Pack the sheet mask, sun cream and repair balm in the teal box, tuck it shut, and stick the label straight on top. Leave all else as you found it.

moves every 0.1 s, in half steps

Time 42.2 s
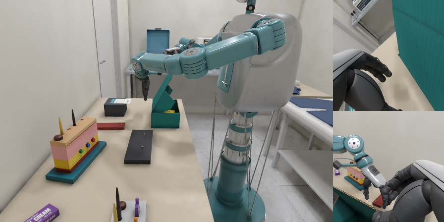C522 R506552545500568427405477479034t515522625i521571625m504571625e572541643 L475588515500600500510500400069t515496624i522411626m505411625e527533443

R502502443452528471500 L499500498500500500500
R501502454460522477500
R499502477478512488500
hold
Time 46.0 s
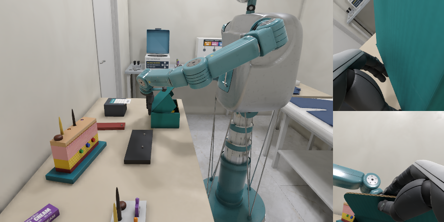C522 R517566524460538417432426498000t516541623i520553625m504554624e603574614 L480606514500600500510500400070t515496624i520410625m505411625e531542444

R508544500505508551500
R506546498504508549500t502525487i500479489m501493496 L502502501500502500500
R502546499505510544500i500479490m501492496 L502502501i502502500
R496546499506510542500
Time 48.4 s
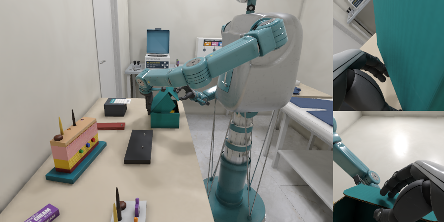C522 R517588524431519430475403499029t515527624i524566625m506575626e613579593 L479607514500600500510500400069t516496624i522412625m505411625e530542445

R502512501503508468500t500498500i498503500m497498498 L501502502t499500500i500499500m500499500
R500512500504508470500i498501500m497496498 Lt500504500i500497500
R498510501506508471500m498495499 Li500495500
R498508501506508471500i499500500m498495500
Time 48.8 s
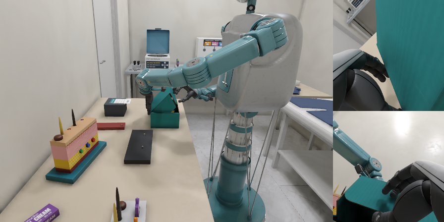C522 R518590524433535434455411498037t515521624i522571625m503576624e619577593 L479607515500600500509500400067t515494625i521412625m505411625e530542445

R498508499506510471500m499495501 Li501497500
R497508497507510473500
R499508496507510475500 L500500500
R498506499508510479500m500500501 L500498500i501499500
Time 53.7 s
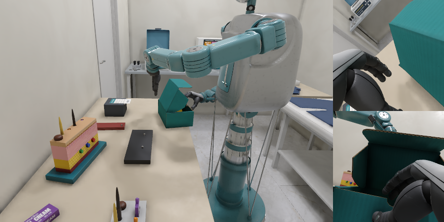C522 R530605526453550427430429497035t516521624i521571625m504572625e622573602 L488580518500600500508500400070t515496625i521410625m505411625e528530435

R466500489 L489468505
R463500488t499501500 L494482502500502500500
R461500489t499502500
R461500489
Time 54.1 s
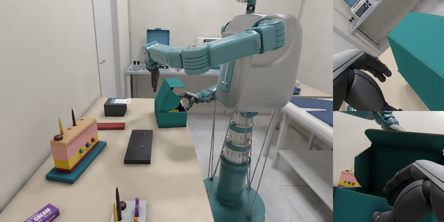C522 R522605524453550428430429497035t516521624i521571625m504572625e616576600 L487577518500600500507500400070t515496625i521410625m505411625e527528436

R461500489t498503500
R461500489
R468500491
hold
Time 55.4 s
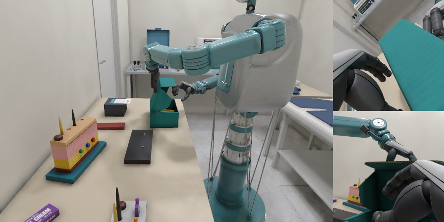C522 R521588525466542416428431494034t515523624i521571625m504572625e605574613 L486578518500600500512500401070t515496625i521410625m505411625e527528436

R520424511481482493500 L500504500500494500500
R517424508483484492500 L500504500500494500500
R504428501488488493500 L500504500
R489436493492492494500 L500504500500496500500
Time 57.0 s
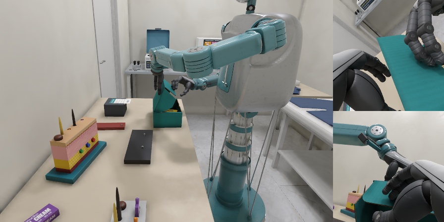C522 R519582520461542418432427495034t515522624i521571625m505572625e604575610 L492581519500600500517500401070t514496624i521410625m505411625e529530433

R508538498509508508500 L516514499
R506536498509508508500 L516514499t503500501
R503534497507508508500m500499500 L517514501
R501534498507508510500 L515514502i501501500
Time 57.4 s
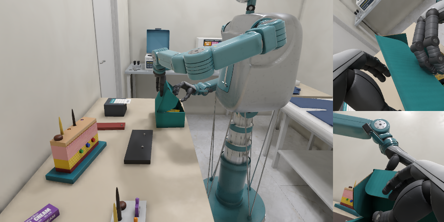C522 R519590520454543423437423495033t515522624i521571625m504570625e610577604 L495583519500600500517500401070t514496624i521410625m505411625e530531432

R499532498505508509500m500500501 L515514502
R499532498505508509500 L515516500t503500500
R498532499505508509500m500501501 L515516500
R498528499504506507500e511504466 L515518500t503500500
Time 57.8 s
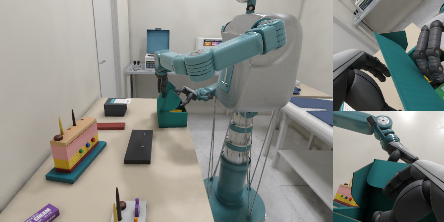C522 R519596520447542427442419495033t515522624i521571625m504570625e613578598 L496584519499600500517500401070t515496624i521410625m505411625e530532431

R498518499503504503500m500501500e508502477 L511514501
hold
Rt499496500
Rt498494500m499502500 Lt504499501i502501501
R499502498 L502506499
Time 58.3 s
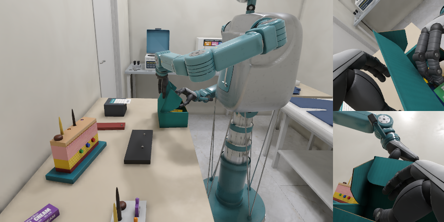C522 R519597520445543428443418495029t516527624i521571625m504570625e614578595 L497585520499600500517500401070t514496624i520411625m505411625e531532431

R504488501t498492501 L488500493499500498500
R509474503t498492501 L471492488501498498500t504499500
R520474513496496495500t499494501 L464484484505494496500
R532488522494490487500t500501500 L470480478510490493500i499500499
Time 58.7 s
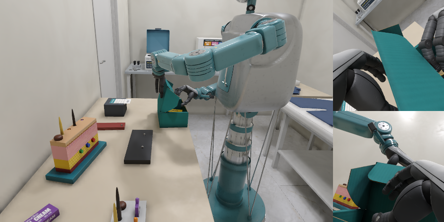C522 R521594521446543428441419495037t514519625i521571625m504571625e616577598 L493583517501600502519502402068t518495625i522412626m505411625e530532431

R537502525493488483500 L481482472516484489500t498501499i499499499
R532510524495490485500t501503500m501500500 L488482468521478485500t497501500e519502459
R522524517496492487500 L494482464522476483500
R509538510499496490500 L495482464522474483500
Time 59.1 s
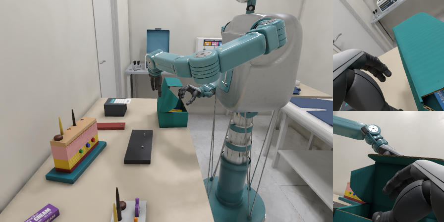C522 R528596526457546423433426493035t515522625i521571625m504572625e617573608 L490579511510598516533512406070t516496625i521411625m505411625e534533423

R497548505500498492500m500499500 L498484465524474482500
R492546502500500494500 L498484465524476482500
R485532500 L496484466524476482500
R479516498 L497484468524474482500
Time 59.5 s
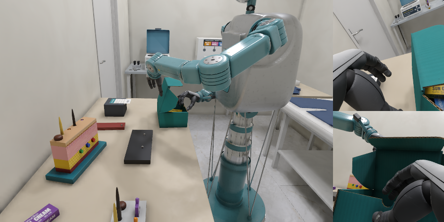C522 R527605526459548422430429493034t515522625i521571625m504571625e614574607 L490576505517592535552522417070t515496625i521411625m505411625e541535415

R474506497 L498484465522474483500
R472502498 L499486467521478485500
R470502496 L498492480514486492500
R465500496t498501499
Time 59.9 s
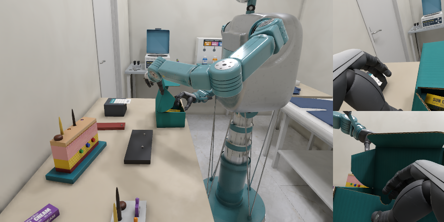C522 R521606525459548422430429493035t517521625i521571625m504571625e609576606 L490573499519584551566527430070t515496625i521411625m505411625e548537409

R463500496
R468500497t498502499
R481500499t498502500
hold
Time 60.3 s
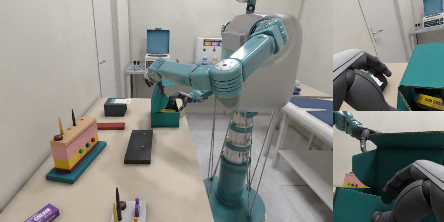C522 R515605525459548422430429493035t516521624i521571625m504571625e604578606 L490572499519584551566527430070t515496625i521411625m505411625e548537409

Rt498502500
R500500500
R502498501499500498500
R511480509498500494500
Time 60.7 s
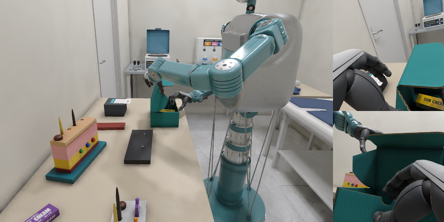C522 R515605525460548422429430493033t514523624i521571625m504571625e604577606 L489573499519584551566527430070t515496625i521411625m505411625e548537409

R521462521495498491500t500501500
R520456540496498487500t501500500
R511460559497500484500t501499500
R498468578498500480500t501499500 L500500500
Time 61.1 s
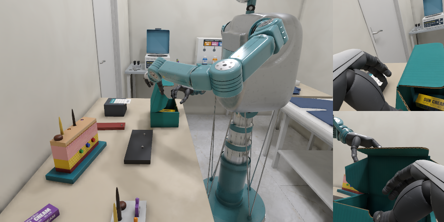C522 R519596535466551421422437494033t514523624i521571625m504571625e607572616 L490572499519584551566527430070t515496625i521411625m505411625e548537409

R488474593499500477500
R485476603501500477500
R483476603501500477500
R477476597503500474500 L501506496501500498500
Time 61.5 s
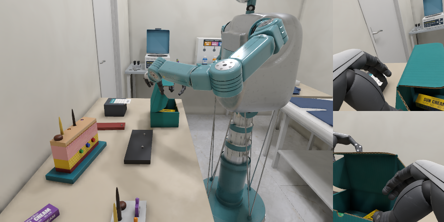C522 R516591556475557421412452493034t515522624i521571625m504571625e603556636 L490572499519584551566527430070t515496625i521411625m505411625e548537409

R469474586502500472500 L502514491501500496500
R457474565504500472500 L502522485501498496500
R446474543504502472500 L503526482500498494500
R450480521505502475500 L502524485
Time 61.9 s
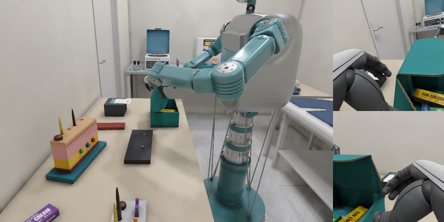C522 R507586568488562423404472492034t515522624i521571625m504571625e589537648 L490577496522583552568525431070t515496625i521411625m505411625e549539408

R459486504505502482500 L501520489499500496500
R467488493504502486500 L502514491
R467490489503500489500 L502512493501498498500
R472494477503500489500 L501512498501498498500
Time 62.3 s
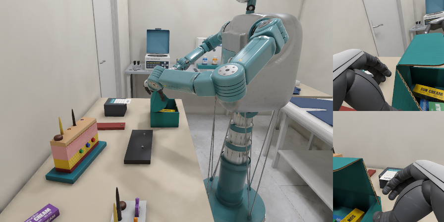C522 R500584567494566425402482492034t515522624i521571625m504571625e577530649 L491580495523582552569524432070t515496625i521411625m505411625e550541408

R477498463502500491500 L502512506
R492502459500500494500 L503506516499500498500
R502504464 L504502522
R512504471 L504500526
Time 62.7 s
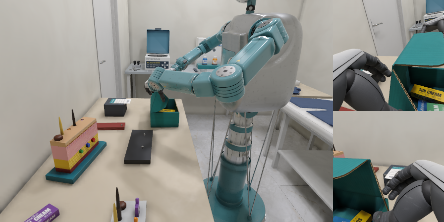C522 R499585559496566425401486493034t515522624i521571625m504571625e572533647 L491581498524582552569523432070t515496625i521411625m505411625e550541409

R514504477 L502502529
R515504479 L502502527e488496510
R513504480 L502502522t500497500
R509504483 L502500520
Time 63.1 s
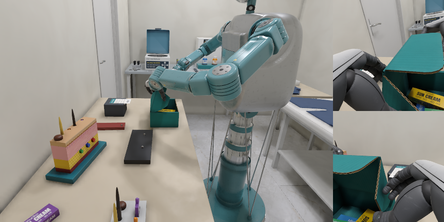C522 R502586555496566425401486493034t515522624i521572625m504571625e573537645 L492582503524582552569523432072t514498624i521411625m505411625e547541411

R507502481 L501500518t501496500
R506502486 L505502515501500502500
R507504489i500499500e497502497 L507504510499500504500t502496500
R508506493e499502498 L512504507500500506500
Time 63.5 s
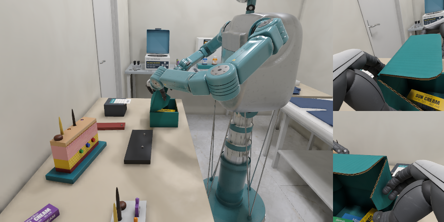C522 R503586553496566425401486493034t515522624i521571625m504571625e573539644 L493582506522583552569524432070t514496624i521410625m505411625e547541412

R509510495 L514506504499500511500
R512514498 L517508501500500513500
R513516500 L519508501498500515500
R513518502 L519510501498500515500
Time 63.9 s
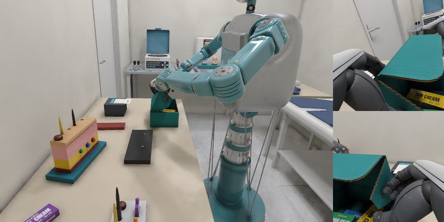C522 R505589552496566425401486493034t515522624i521571625m504571625e575541644 L496584506514585551566530431070t515495624i521410625m505411625e549542410

R511516501 L517508501500500515500t502498500
R506510500 L511504503500500508500i500501501
L504502501
hold
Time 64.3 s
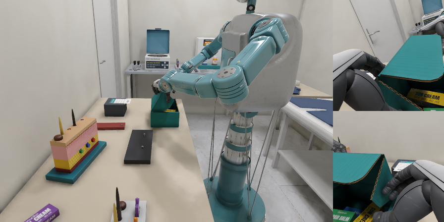C522 R507591553496566425401486493033t515522624i521570625m504571625e577542644 L498585506509585551564534431070t515495624i521410626m505411625e551542408

Ri501501501 Lt502498501
R502500501t500497500i501504501m500503500
R505502511t500491500i501511500m500509500
R515504521t500486500i501519499m500514500 Lt501498500
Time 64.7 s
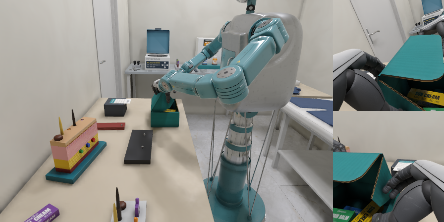C522 R507591554496566425401486493045t515517624i522577626m504577625e577542644 L498585506510585551564534431069t516495625i521410626m505411625e551542408

R536510516504500507500i500519499 Li500502500
R558516506508502512500i500515499
R566520497509504516500i499501500 Li500502499
R559520489510504518500i499495500m500501500
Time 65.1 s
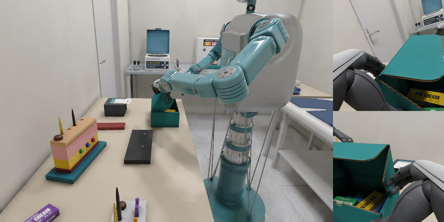C522 R518594556488569429403477493066t515508624i521592625m504586625e590545644 L498585506510585551564534431069t516495625i521411625m505411625e551542409

R546518474510504518500i500493500 Lt500499500
R532514459509504516500i500495500 L500500500
R520512448508504514500i500498500
R508512443510504512500
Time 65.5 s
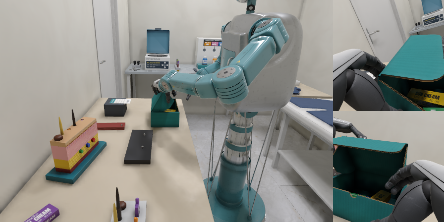C522 R524597547478572434406466495063t515508624i521586625m504586625e603556636 L498585506510585551564534431069t516496624i521411625m505411625e551542409

R497514449509502503500e485542465 Li500501501
R487514456508502493500
R480518462509504487500 Li500501501
R481522464511504482500
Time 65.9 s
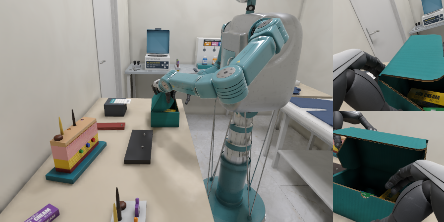C522 R521601538480577440404471495063t515508624i521586625m504586625e597564628 L498585506510585551564534431070t515496624i521411626m505411625e551542408

R484524467518508478500
R486524469524512474500 Lt500499500
R489524470526514474500 Li500501499
R492524473526512476500
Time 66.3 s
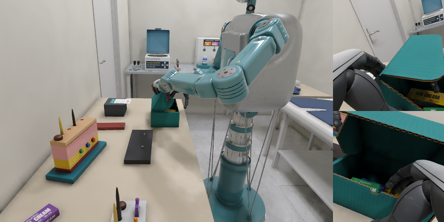C522 R519607532490589455401489500063t515508624i521586625m504586625e587572618 L498585506510585551564534431070t515496624i521411625m505411625e551542408

R495522483518508484500 Lt500498500
R498518492510504493500
R498516499
R498516499
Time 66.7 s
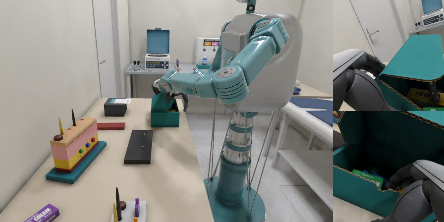C522 R518610530494592461400494502063t515508624i521586625m504586625e584575612 L498585506510585551564534431070t515496624i521411625m505411625e551542408

R494510500 Li500500501
R492508500
R489506499
R489506499m499504501
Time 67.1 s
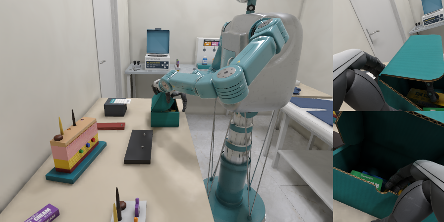C522 R517611530493592461400494502062t515508624i521586625m505583624e583575611 L498585506510585551564534431070t515496624i521411626m505411625e551542408

R490506501
R490506501m499506501
R492506502m499506502
Rm499507502
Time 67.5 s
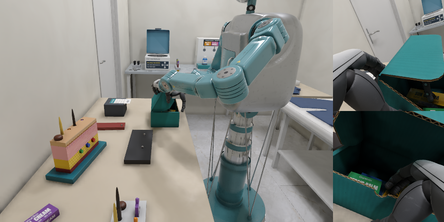C522 R515611530493592461400494502062t515508624i521586625m504584625e582576610 L498585506510585551564534431070t515496624i521410626m505411625e551542408

R499498502m499507502e491496505 Li500501499
R499492502
R498494501
Rm500499499
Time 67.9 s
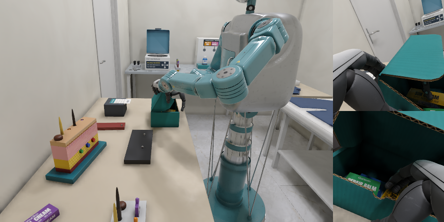C522 R515610530494592461400494502065t515508624i521586625m503590626e580575611 L498585506510585551564534431070t515496624i521411625m505411625e551542408

Rm501496499
hold
R501500502502500499500t500497500i500503500m500501500
R502500512511500501500t500495500i500505500m500504500 Li500500501
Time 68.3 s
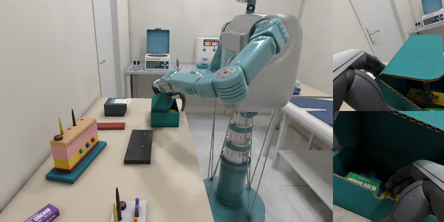C522 R515610530494593462400495502066t515506624i521587625m504588625e580575611 L498585506510585551564534431070t515496624i521411625m505411625e551542408

R502500522521498502500
R502502529526496503500
R502504529526496505500 Li500501500
R502504527526496505500
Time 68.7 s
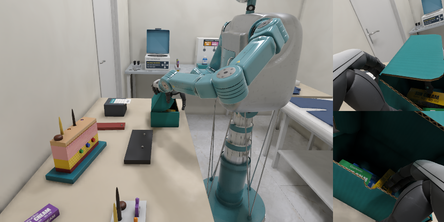C522 R515611537492598480400491499073t515503624i521591625m504591625e579575611 L498585506510585551564534431070t515496624i521411626m505411625e551542408

R504504526528496504500
R504504526526496503500
R502506522524498503500
R501512516515498502500
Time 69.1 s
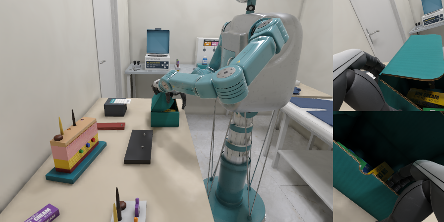C522 R516612542490599497401489495073t515503624i521591625m504591625e578574611 L498585506510585551564534431070t515496624i521410625m505411625e551542408

R498516509508500500500 Lt501498501
R499520504 Li500501500
R498518499
R494512493
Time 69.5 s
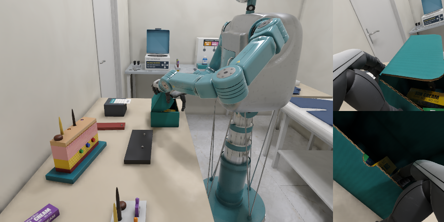C522 R515615543490599500401490495073t515503624i521591625m504591625e578575611 L498585506510585551564534431069t515495625i521411625m505411625e551542408

R488504489e488500493 Lt501499500
R488502487
R488500487
R488500487 Li501501500
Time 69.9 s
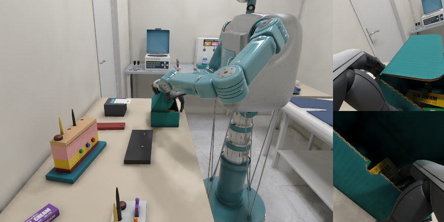C522 R513616540490599500401490495073t515503624i521591625m504591625e575575608 L498585506510585551564534431069t515495625i521411625m505411625e551542409

R488500489
R492500494 Lt500499499
Ri500501501
Li500501500
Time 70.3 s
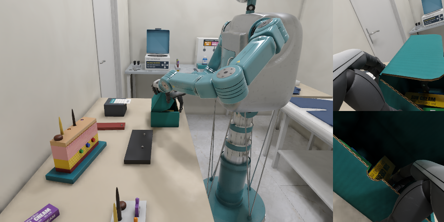C522 R512616539490600500401490495073t515503624i521591625m504591625e574576607 L498585506510585551564534431070t515496624i522411625m505411625e551542409

hold
R500496500t501504500i500498500m500497500
R507486504496498501500t500509500i500493499m500492500
R517474509490498503500t500513500i500490499m500488500 Li499501500
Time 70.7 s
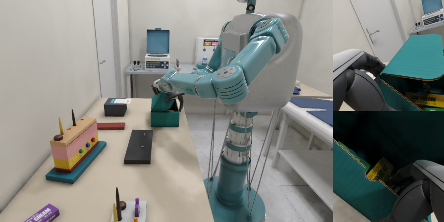C522 R512614540489599497401489494063t515509624i521587625m504586625e575575607 L498585506510585551565534431070t515496624i522411625m505411625e551542409

R523464508473496508500t500512500i500489500m500488500
R526460503455492511500t500511500i500487500m500488500 Lt501498501
R528460502448490513500t500501500i500497500m500499500
R527460507446490516500t501512498i500492499m500496499e554454578
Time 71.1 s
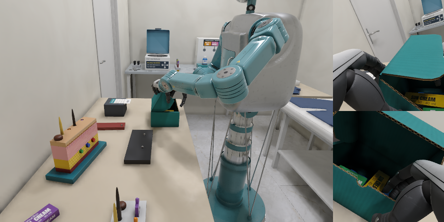C522 R518605539482593467402479494042t515519624i521576625m504576625e584570620 L498585506510585551564534431070t515496625i521411625m505411625e551542409

R530464516453490516500t500501500i500496500m500497500
R531468526460490514500t500502500
R526472538467492508500t500508499i500494499m500496499
R517476549472492504500t500500501i501500500m500499500 Li501500500
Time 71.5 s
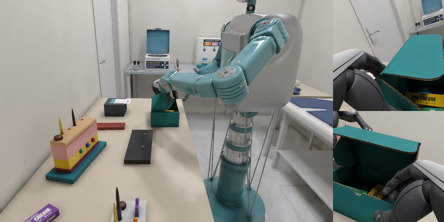C522 R523598545479578441405470495028t515526624i521569625m504570625e595559634 L498585506510585551564534431069t515496625i521411625m505411625e551542408

R503480558474492495500i500501500
R487486562478494488500i500503501
R466484554483496484500t500498500
R449482538485496484500
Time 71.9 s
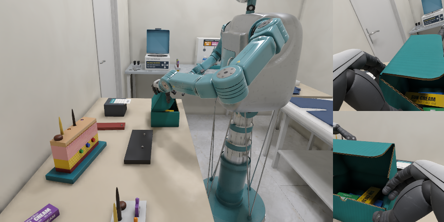C522 R521594555486571430403476494034t515523625i521572625m504571625e594546644 L498585506510585551564534431070t515496625i521411625m505411625e551542408

R435480519487498483500
R430480504492498486500
R450486492497500490500 L499500504
R475494485499500496500 L500500506500502500500t500499499i499500500
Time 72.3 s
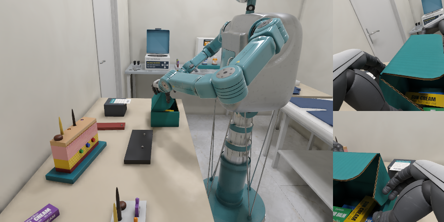C522 R508591556495567426401486494034t515522625i521572626m504571625e579539646 L497585507510585551564534431070t515496625i522411625m505411625e551542409

R495502483 L504502505501504502500
R504506486 L506506505499502504500
R508510491500500500500 L509508503500500508500
R507514496 L513510502499500511500i501500500
